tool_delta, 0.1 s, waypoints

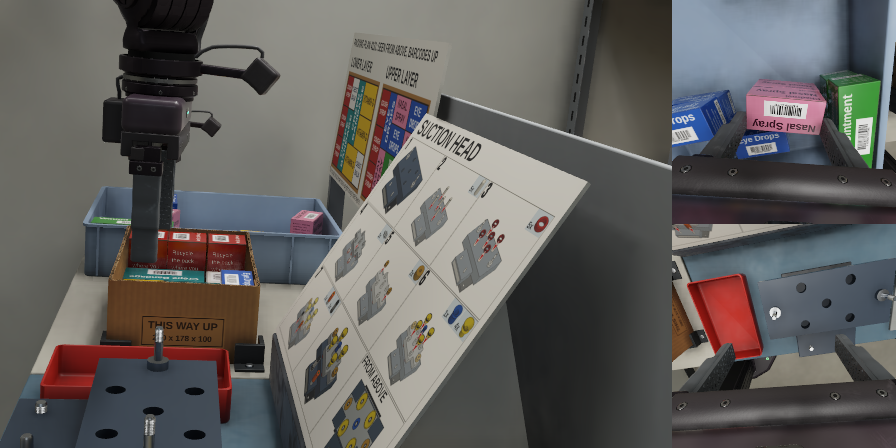R -145 189 761, 0 100 0, 8 0 -100, 110. L -271 317 1431, 0 100 1, -12 1 -99, 80. Base. Camera 409, 2 22 98, 100 -9 0

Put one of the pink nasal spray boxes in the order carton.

R500500500500500500500 L500499500500500500495 B500500500
